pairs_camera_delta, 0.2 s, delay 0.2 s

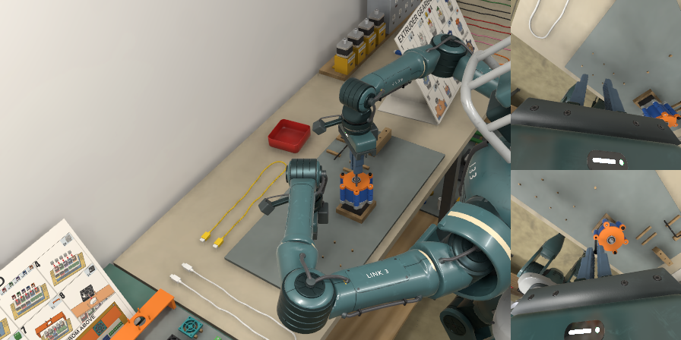R 238 -8 1447, 10 73 68, -27 -64 72, 7. L 119 160 1363, 10 73 68, 12 -68 72, 29. Base. Camera 1193, -10 -73 -68

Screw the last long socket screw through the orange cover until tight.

R: position x=+0 y=+11 z=+10 rotation rx=-0.9 ry=-8.5 rz=-9.1 grip=-7 | L: position x=+0 y=+0 z=+0
